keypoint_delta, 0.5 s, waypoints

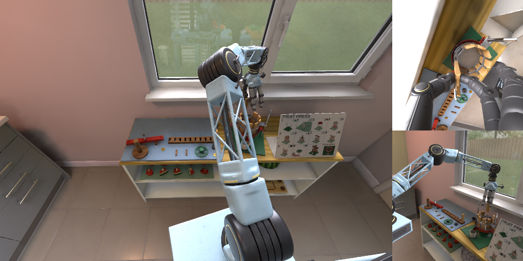R 338 617 876, 2 100 -6, 42 -6 -91, 4, tips 0 -15 175, 30 95 176, 0 13 177, -30 102 174. Camera 919, 0 72 69, 100 0 0

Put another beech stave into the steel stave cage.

R505530500502501497498501505t500512495i500500500m500479490r500506496
